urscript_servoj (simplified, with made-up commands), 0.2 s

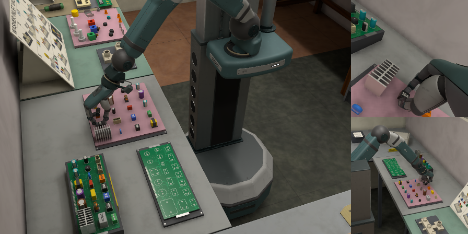R joints 79 37 101 4 14, 202 -603 29, 15 0 -99, 0 -100 0, 3, tips 16 33 124, 16 58 125, 6 44 72. Torso joints 541. Base. Camera 1185 -659 909, -70 24 -67, 32 95 0
servoj([1.3763, 0.6495, 1.7619, 0.0716, 0.2436])
rq_move(248)
set_thumb([0.016, 0.033, 0.124])
set_index([0.016, 0.058, 0.125])
set_middle([0.006, 0.044, 0.072])
set_torso([0.541])
set_base([0.000, 0.000, 0.0000])

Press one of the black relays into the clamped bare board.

servoj([1.3759, 0.6294, 1.7620, 0.0912, 0.2438])
rq_move(255)
set_thumb([0.017, 0.045, 0.120])
set_index([0.018, 0.047, 0.121])
set_middle([0.006, 0.044, 0.069])
set_base([0.000, 0.000, 0.0004])
